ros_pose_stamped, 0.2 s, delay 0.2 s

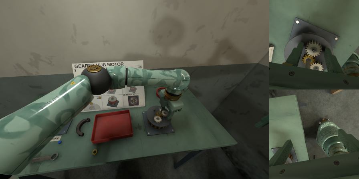R 319 -356 233, 0 -1 -100, -92 -38 1, 110. L 487 -99 83, 0 0 -100, -89 -45 0, 51. Base. Camera 175 14 483, 76 13 -64, 17 -99 0
right_pose: {position: {x: 0.3188, y: -0.3560, z: 0.2335}, orientation: {x: 0.831, y: -0.556, z: 0.002, w: 0.006}}
right_gripper: {position: 0.1100}
left_pose: {position: {x: 0.4868, y: -0.0992, z: 0.0834}, orientation: {x: 0.851, y: -0.525, z: 0.002, w: 0.001}}
left_gripper: {position: 0.0509}
base: {forward: 0.0000, left: 0.0000, turn_left: 0.000}

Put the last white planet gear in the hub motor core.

right_pose: {position: {x: 0.3185, y: -0.3560, z: 0.2337}, orientation: {x: 0.831, y: -0.556, z: 0.002, w: 0.006}}
left_pose: {position: {x: 0.4721, y: -0.0407, z: 0.1202}, orientation: {x: 0.851, y: -0.525, z: 0.004, w: -0.001}}
left_gripper: {position: 0.0558}
base: {forward: 0.0003, left: -0.0001, turn_left: 0.000}
